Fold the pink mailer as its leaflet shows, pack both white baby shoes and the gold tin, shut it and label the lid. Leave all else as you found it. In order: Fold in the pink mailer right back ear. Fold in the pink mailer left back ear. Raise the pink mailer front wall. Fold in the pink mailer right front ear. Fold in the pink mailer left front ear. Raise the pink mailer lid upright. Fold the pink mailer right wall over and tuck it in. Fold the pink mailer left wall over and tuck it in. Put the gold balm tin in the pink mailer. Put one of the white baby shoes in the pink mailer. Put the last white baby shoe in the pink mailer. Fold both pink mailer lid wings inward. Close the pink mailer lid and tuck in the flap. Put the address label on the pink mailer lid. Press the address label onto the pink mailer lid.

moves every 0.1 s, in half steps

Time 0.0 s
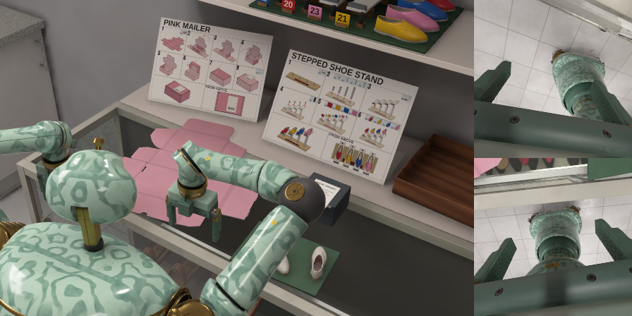C537 R474751507499600500590501456110e531687462 L388757537500600501590500456110e317711524

hold
R499494497 L499494497
R499480497e503494499 L499480497e500492500
R497464496e502482497 L499464497e499478497
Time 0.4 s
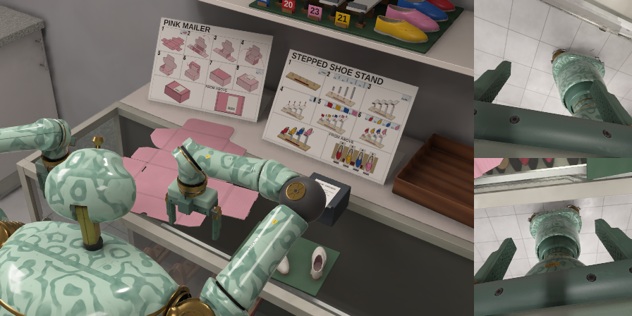C537 R474748507499600500590501456110e531686462 L388754537500600501590500456110e317710524

R497450496503500499500e497470494 L497450496503500499500e500466496
R499442497e494464490 L497442496e500460496
R501448498e494462490 L498448499e502458497
R500456500e493462492 L500456500e502458497
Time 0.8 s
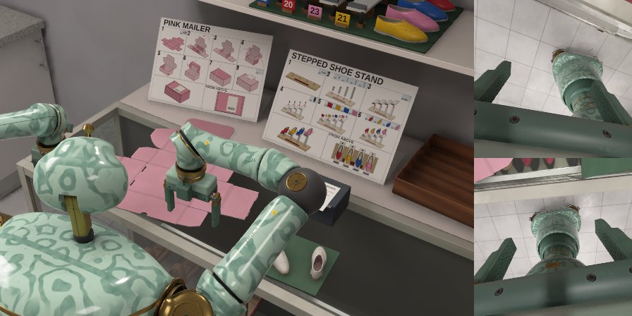C537 R473737506500600501590501456110e530679460 L388743536501600502590500455110e317702523

R500456500e492462493 L500456500e502458497
R500454500e492460493 L500454500e503456495
R500454500e492460493 L500454500e502456497
R502462501e493464496 L500462500499500502500e502460497
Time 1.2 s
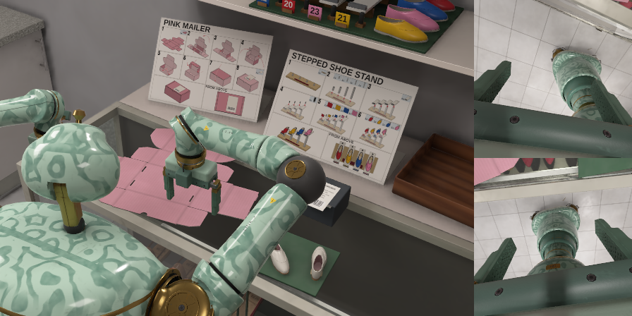C537 R473727506500600501590501456110e528671459 L388733537501600502589500455110e318693522

R502474501497500501500e495472497 L501474503e501470498
R502492501e500490500
hold
hold
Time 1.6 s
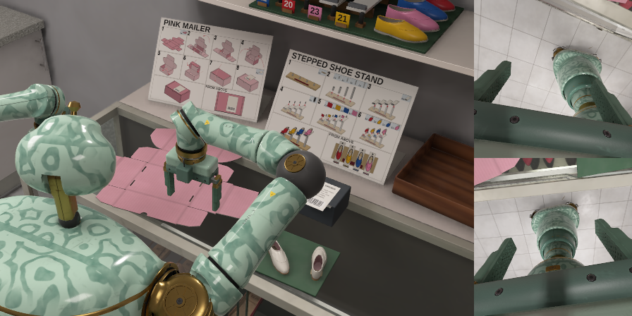C537 R474726507499600500590501456110e528668459 L388731537500600501589500455110e318689522

hold
hold
hold
B503503502
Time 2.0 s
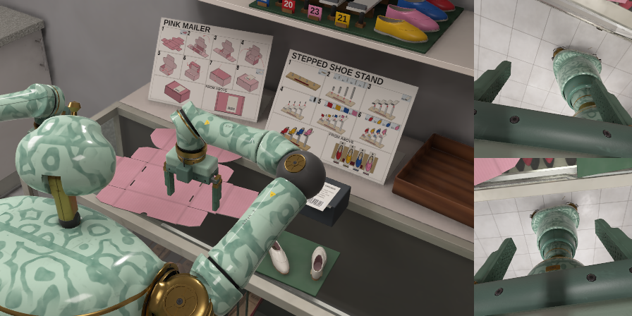C537 R474725507499600500590501456110e528668458 L388731537500600501590500455110e318689522

B507509504
B512515507
R495500504 B517519509
B521524511
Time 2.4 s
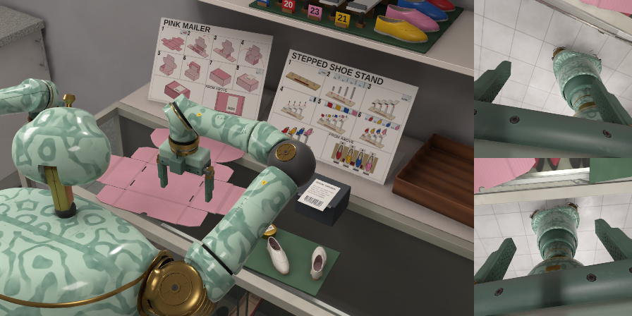C537 R468725516499600500591501458110e524668467 L382731544500600501590501457110e313689527

B523527512
B524529513
B525529514
B525529514
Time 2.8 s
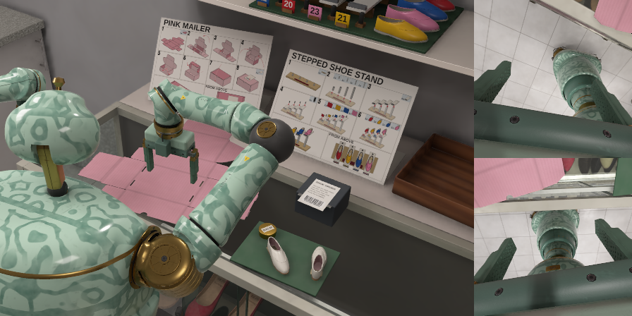C537 R458725533499600500592501461110e516668486 L371731558500600501592500461110e303689537

L500500500 B523526513
B521524511
B517520509
B512515507
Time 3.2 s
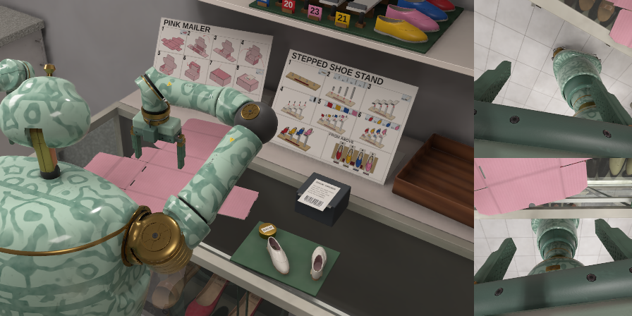C537 R450726546499600500593500464110e509668501 L362731568500600501593500464110e294689546

B507509505
hold
hold
hold
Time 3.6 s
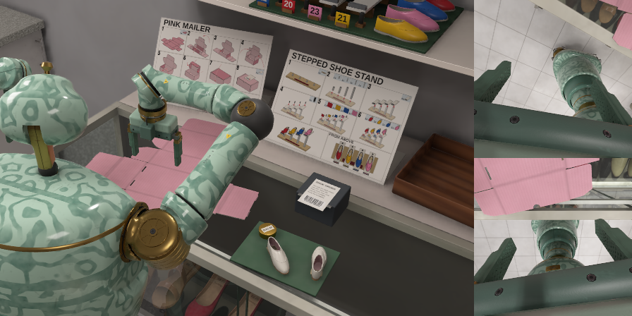C537 R448725548499600500594500465110e507668505 L360731569500600501593500464110e292689547

R498500499
R491502500498502503500
R483502497497504510500
R472504496496506519500e508514502
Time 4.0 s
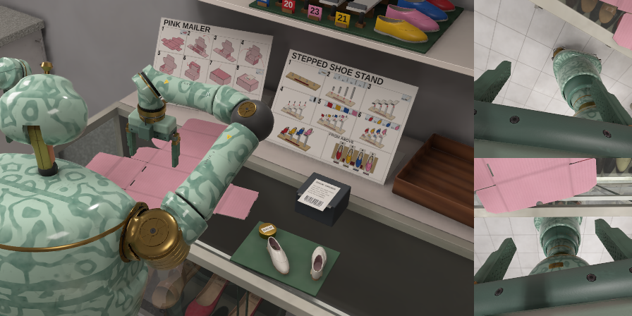C537 R446726547495600498593504463110e507669505 L360731569500600501593500464110e292689547

R462506495494508527500e509520505
R450504495490510534500e509526508
R438500495487514539500e510532510
R429492496483520546500e512540511
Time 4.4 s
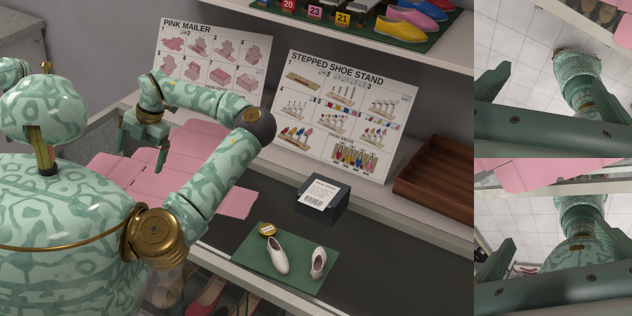C537 R434726546470595492586524454110e509674507 L360731569500600501593500464110e292689547

R425482499479526553500e516546509
R420472503476530560500e518554508
R420456512470536566500e519560506
R425442522462542571500e517566507
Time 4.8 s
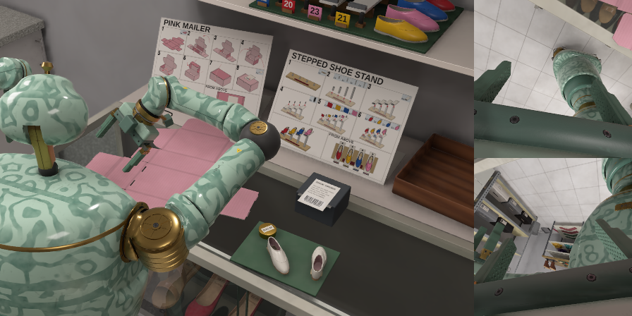C537 R418719548430571487557543430110e512684509 L360731569500600501593500464110e292689547

R437426538455550576500e520572502
R456416558447554578500e520576497
R482410577438558582500e516580495
R513416599428562583500e518586489
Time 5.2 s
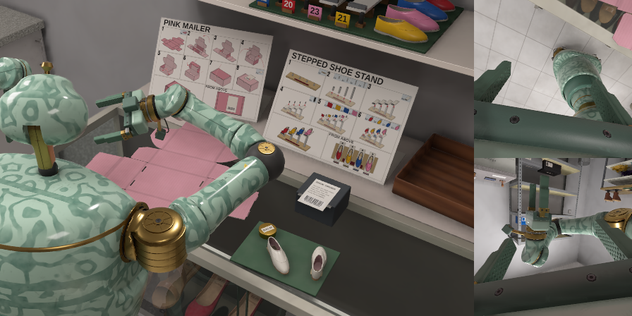C537 R410704558404527499509530405110e515699509 L360731569500600501593500464110e292689547

R549430622418566585500e516588484
R583454641410566587500e515588478
R614488649405566587500
R643526654400566588500
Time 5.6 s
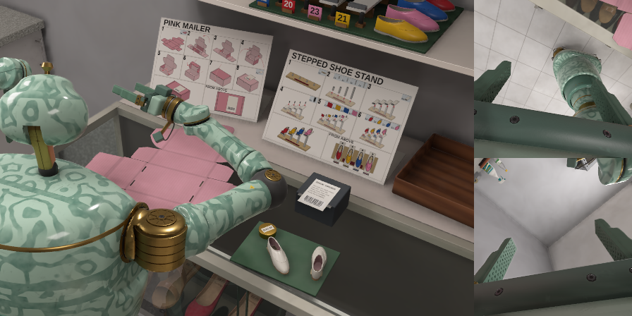C537 R430695591416479550466448422110e518716506 L360731569500600501593500464110e292689547

R661564646398566587500
R670602635395564588500
R669630616393562591500e487552490
R657648593395562592500
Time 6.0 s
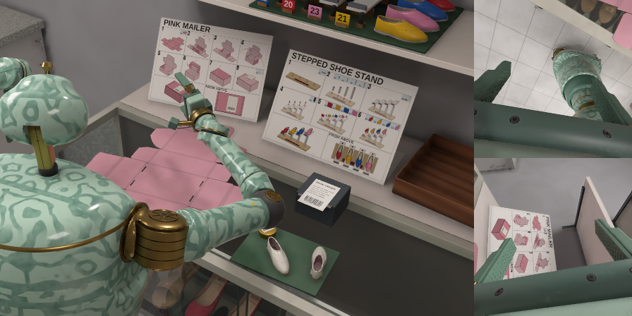C537 R464718618460496592500400496110e517728502 L360731569500600501593500464110e292689547

R631656565397560589500
R605654538404558586500
R578644512408558581500
R557630488412558574500
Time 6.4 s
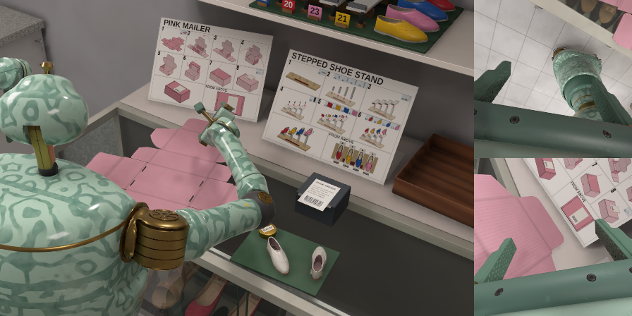C537 R484749625486545588564436543110e512732506 L360731569500600501593501464110e292689547

R540608470417556566500
R531584458423556555500
R524562449429554545500
R522542444436552533500e482462529
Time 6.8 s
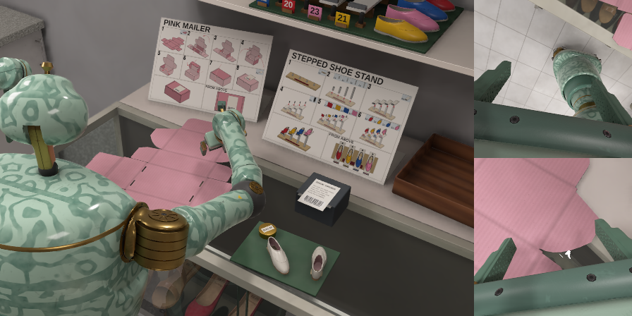C537 R490765617490578562592484535110e506729512 L360731569500600501593501464110e292689547

R524526440441552524500e485458526
R526510441447550516500e485460523
R527500444453546510500e484464521
R527490448460542505500
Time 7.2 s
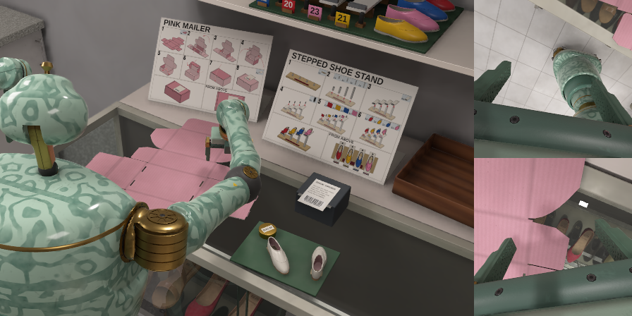C537 R495769605494595530600506501110e503721516 L360731569500600501593501464110e292689547

R527486453465538501500
R523482460470534499500
R520480465475528500500
R517482470479524497500
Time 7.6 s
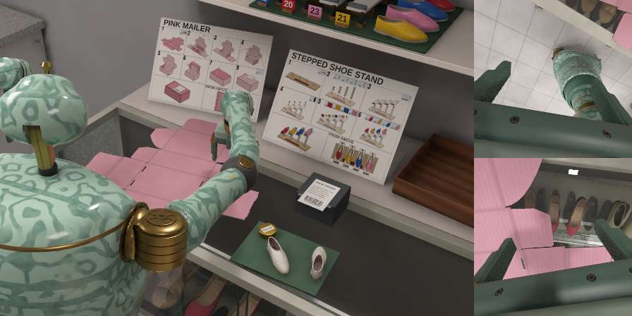C537 R500765596498600508596504473110e501716519 L360731569500600501593500464110e292689547

R514484476483518497500
R510486483490514497500
R507490488492510498500
R504496493
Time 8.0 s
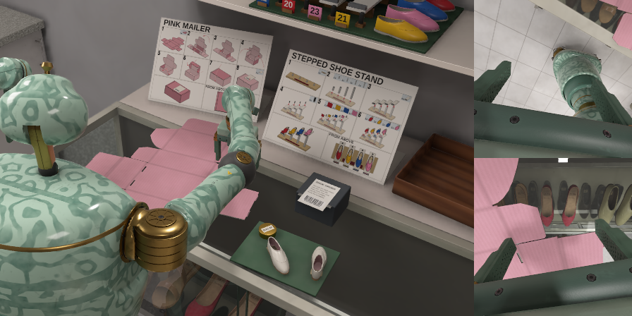C537 R502763593500600501593500464110e500713520 L360731569500600501593500464110e292689547

hold
hold
R501498498
hold
L516504509502506501485
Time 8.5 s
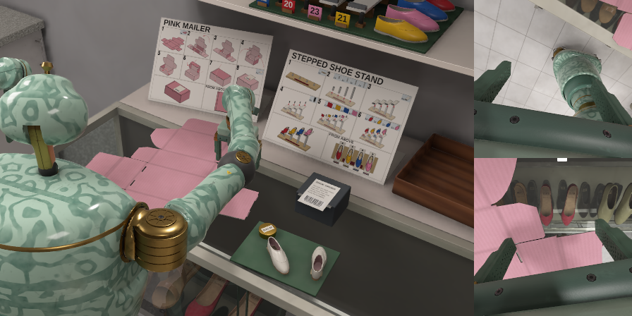C537 R502763592500600500593500464110e499713520 L360731569500600501593500464110e292689547

L556518531506522506500
L595532551509534508479
L612538561510538503500
L615536560509534496485
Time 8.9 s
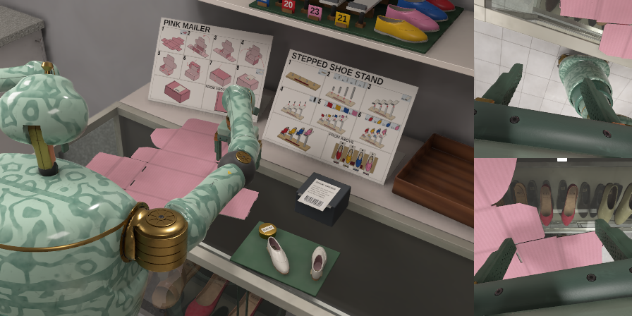C537 R502763592500600500593500464110e500713520 L374736577496600505586506449081e307687560

L613536559510528490500
L616536559509522484485
L618536560506516481500
L618536560503510479485
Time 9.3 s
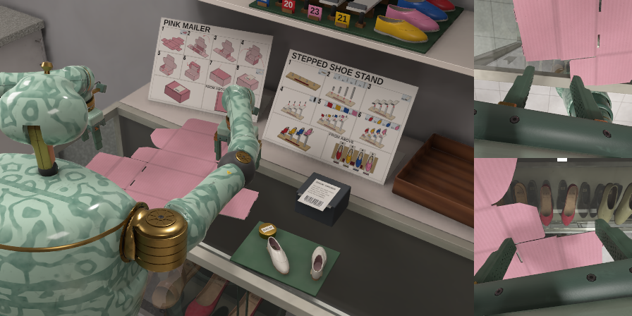C537 R502763592500600500593500464110e499713520 L401744591507599510575502433051e326694570

L617536557500504475500
L617536557495498472485
L617536557491492472500
L616534554485486473487
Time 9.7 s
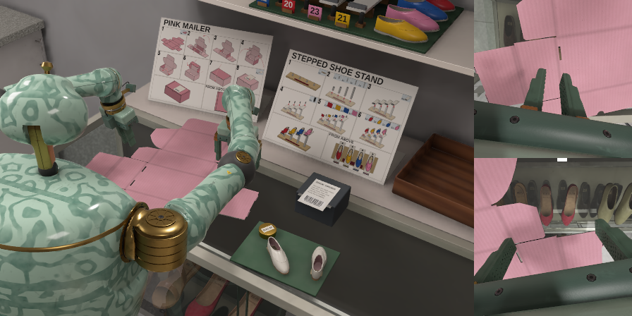C537 R502763592500600500593500464110e500713520 L426752603524597506574486434021e345704573

L613532552478478474500
L601530545473472478495
L570522530473472487500
L543512517473474494500
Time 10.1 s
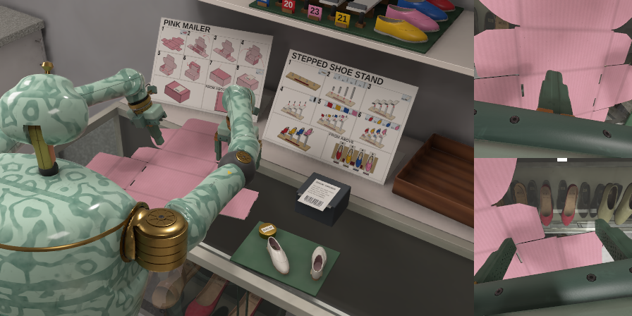C537 R502763593500600500593500464110e500713520 L445758612536593494579466450000e368710571

L528506511472476496500
L519504504481484496500
hold
L500498500500498500500
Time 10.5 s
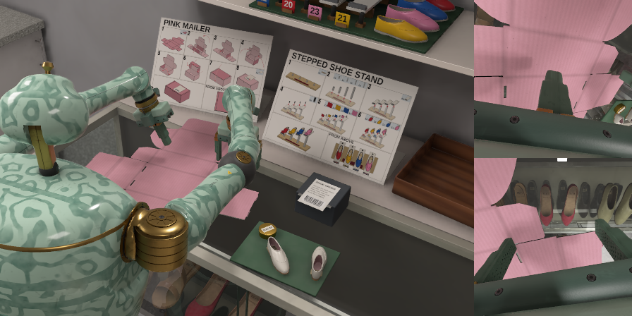C537 R502763592500600500593500464110e499713520 L450759613540590484584457467000e382710566

hold
L500498500
hold
hold
